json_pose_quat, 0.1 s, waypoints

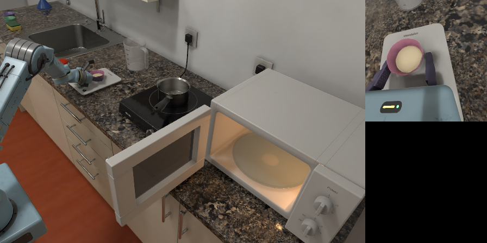R 693 387 40, 89 1 -45, 1 -100 0, 72. Base. Camera 132 -728 751, 56 54 -63, 72 -70 5
{"arm": {"position": [0.693, 0.387, 0.040], "rotation": [0.003, -0.851, -0.005, -0.525], "gripper": 0.072}, "base": [0.000, 0.000, 0.000]}

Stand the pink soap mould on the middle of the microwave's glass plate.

{"arm": {"position": [0.697, 0.387, 0.037], "rotation": [0.004, -0.851, -0.006, -0.526]}}
